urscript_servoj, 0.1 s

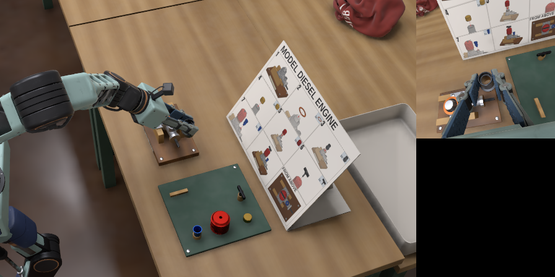R joints 39 43 66 130 54 -40 108, 567 143 140, 69 15 -71, 21 -98 0, 29. Torso joints 399. Base. Camera 366 -933 1382, 15 63 -76, 98 -18 5
servoj([0.6732, 0.7567, 1.1479, 2.2771, 0.9362, -0.6955, 1.8874])
rq_move(202)
set_torso([0.399])
set_base([0.000, 0.000, 0.0000])

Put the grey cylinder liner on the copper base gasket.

servoj([0.6072, 0.7162, 1.1872, 2.2951, 0.9904, -0.6984, 1.8836])
rq_move(212)
